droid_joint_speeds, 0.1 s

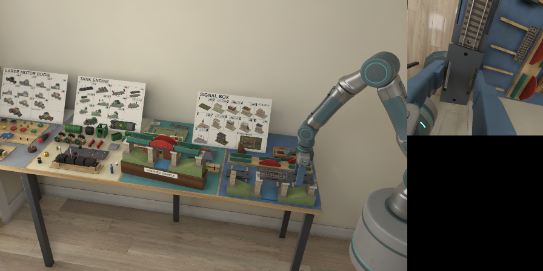R joints -38 32 122 -9 24 158, 400 271 124, 7 -3 -100, 93 -36 7, 57. Torso joints 248. Base. Camera -775 1023 1102, 83 -21 -52, -22 -98 5

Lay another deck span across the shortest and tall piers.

[0.00, 0.04, 0.01, -0.02, -0.04, 0.02, 0.48, 0.000, 0.000, 0.000, 0.00]
